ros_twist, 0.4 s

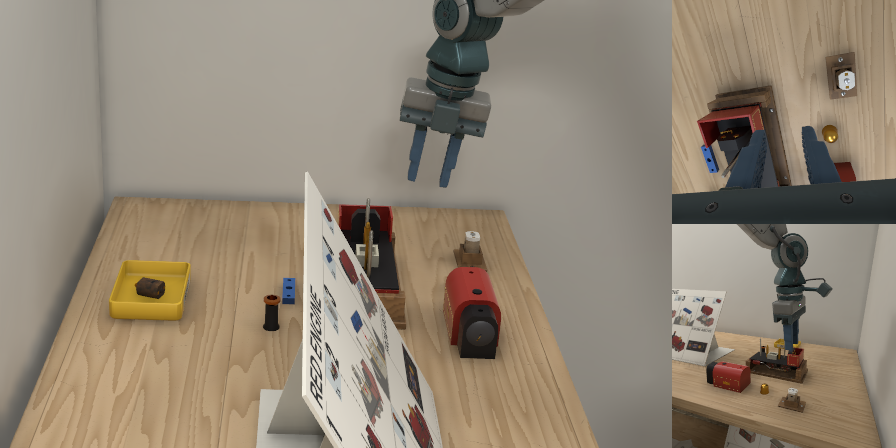R 351 -515 962, 11 -9 -99, -90 41 -14, 32. Camera 975 747 1499, -33 -85 -40, -94 34 5

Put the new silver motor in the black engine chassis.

twist: {linear: {x: -0.162, y: -0.002, z: -0.116}, angular: {x: 0.16, y: 0.23, z: 0.18}}
gripper: {position: 0.032}
